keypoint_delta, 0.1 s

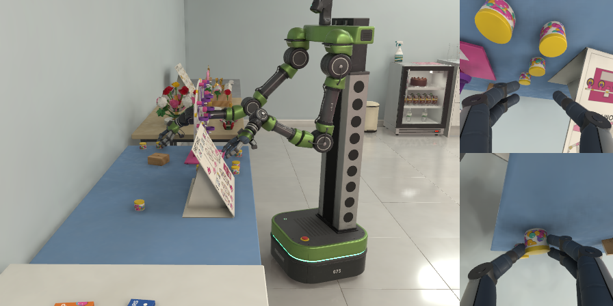R -393 674 2427, -62 67 -41, 55 0 -84, 31, tips 0 -24 144, 12 24 146, -12 25 146. L -12 609 2008, -73 67 -14, 18 0 -98, 52, tips 0 35 146, 12 -34 146, -12 -34 147. Base. Camera 706, 0 29 96, 100 0 0

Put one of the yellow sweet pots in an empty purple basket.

R500490500508501488491501513t500512497i500489497m500488497 L500500500501500496499500504t500500500i500500501m500500500 B500500500
